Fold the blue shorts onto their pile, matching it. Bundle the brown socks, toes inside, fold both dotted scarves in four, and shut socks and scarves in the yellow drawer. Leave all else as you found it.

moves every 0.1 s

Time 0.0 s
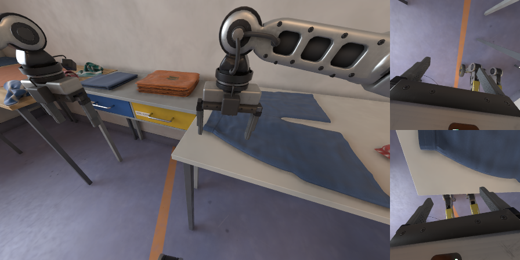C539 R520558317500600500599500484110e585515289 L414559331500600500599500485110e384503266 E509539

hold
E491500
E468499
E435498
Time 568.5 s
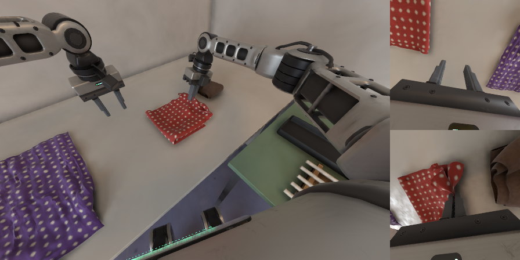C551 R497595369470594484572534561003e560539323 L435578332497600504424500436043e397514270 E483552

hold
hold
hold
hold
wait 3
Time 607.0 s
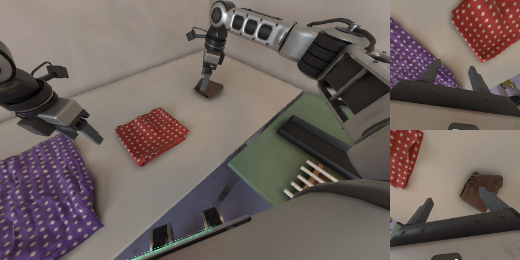C551 R511578377478598502510500599108e570530322 L428573300501600508599501484066e381507244 E483552

R513501514501517503500e510497498 L489494485500482500500
R512501514502516503500e510497497 L489495485501482500500
R512500513502516503500 L490496485501482500495
R512502512501516503500 L492496485501483500500
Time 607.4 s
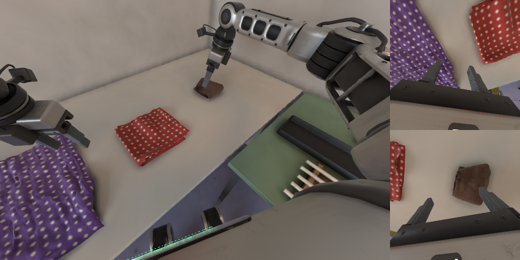C551 R516578383475596510534499594108e574529321 L424571294499600509599500511061e378508235 E483552

R512503512501516503500 L493497485501483500497
R510503512502516503500 L493498485501482500500
R509504510502516503500 L494498485501483500500
R508504508501515503500 L496499487501485500500
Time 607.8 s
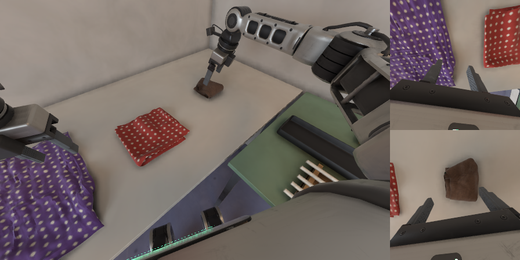C551 R520579387474595517554499584108e578531320 L422570288496599510594500533058e376510228 E483552

R507504507501512502500 L497499489501487500497
R505503504501509501500 L498499492500490500500
R502503502501506501500 L499500495500494500500
R501502501 L500500498500497500500
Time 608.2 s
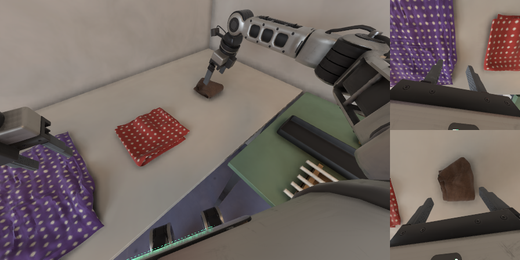C551 R522581389475594523566500575108e580531320 L421570284495599511588499548055e375511225 E483552

hold
L500500500
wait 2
R499503501
R498506502
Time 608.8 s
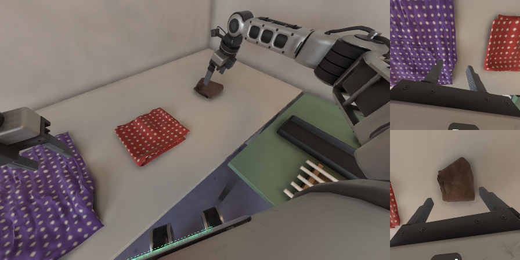C551 R522582390475594523566500575108e580532320 L421570284495599511588500548055e375511225 E483552

R497511503
R497515503
R497516503
R497514503
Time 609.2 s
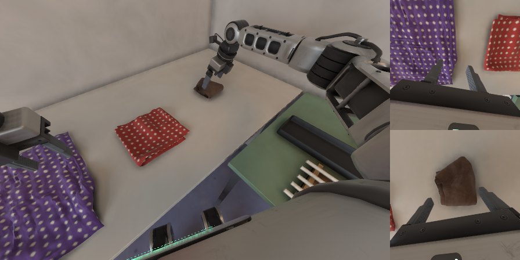C551 R521588391475594523566500575108e577534320 L421570284495599511588500548055e375511225 E483552

R497510502
R498507501
R499503501
hold
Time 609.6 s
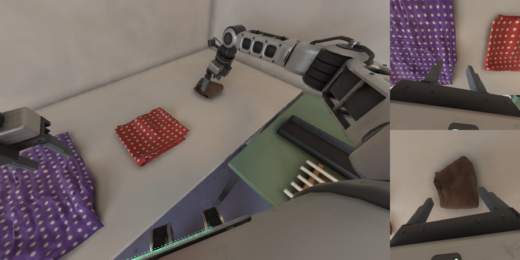C551 R520590391475594523566499575108e576536320 L421570284495599511588500548055e375511225 E483552

R500500500
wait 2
R500502501
R500504501
R499507501
R499509502
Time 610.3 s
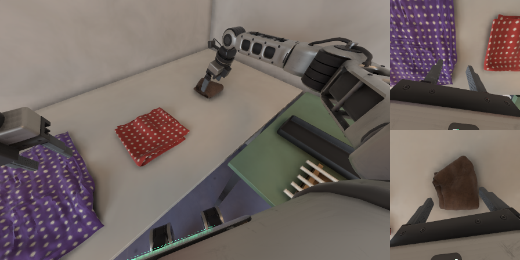C551 R520592392475594523566500575108e575537321 L421570284495599511588500548055e375511225 E483552

R498511502
R498512502
R498512503
R498511503
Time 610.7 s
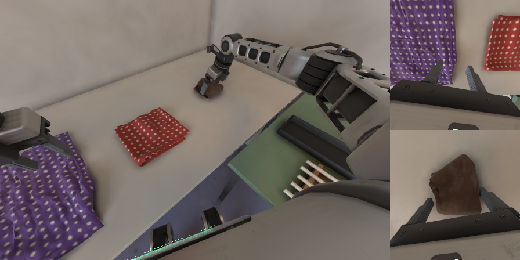C551 R519596393475594523566500575108e573539321 L421570284495599511588500548055e375511225 E483552

R498510502
R499509502
R499506502
R499504501
